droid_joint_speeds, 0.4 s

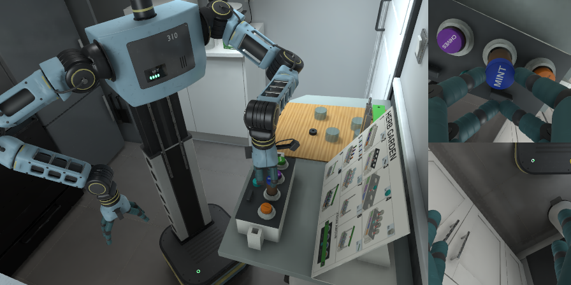R joints -10 84 -50 128 -141 52 149, 212 -320 -6, 0 0 -100, 0 100 0, 112, tips 19 -66 131, 19 66 131, -19 66 131, -19 -66 131. L joints 57 21 -67 90 -121 98 27, 472 60 146, 0 0 -100, 83 -56 0, 24, tips 18 20 131, 19 -20 131, -19 -7 127, -19 7 127. Torso joints 903. Base. Camera 906 -324 761, -68 38 -62, 57 81 -14

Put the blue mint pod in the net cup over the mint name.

[0.00, 0.00, 0.00, 0.00, 0.00, 0.00, 0.00, 0.00, 0.000, 0.000, 0.000, 0.000, 0.000, 0.000, 0.000, 0.000, 0.000, 0.000, 0.000, 0.000, -0.09, -0.02, -0.09, -0.13, -0.09, -0.18, -0.05, 0.92, 0.000, 0.000, 0.000, 0.000, 0.000, 0.000, 0.000, 0.000, 0.000, 0.000, 0.000, 0.000, 0.000, 0.000, 0.000, 0.000]
